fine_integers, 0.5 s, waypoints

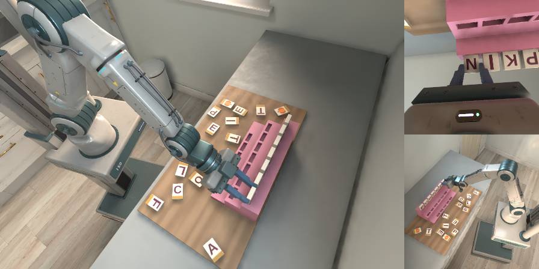R 669 -87 149, 80 -19 -57, 24 97 1, 35. Base. Camera 670 -281 718, -26 50 -83, 95 30 -11
66900,-8687,14928,2743,21668,-1290,3477,0,0,0

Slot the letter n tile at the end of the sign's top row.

66939,-8758,14818,2745,21680,-1291,4977,4,2,-2
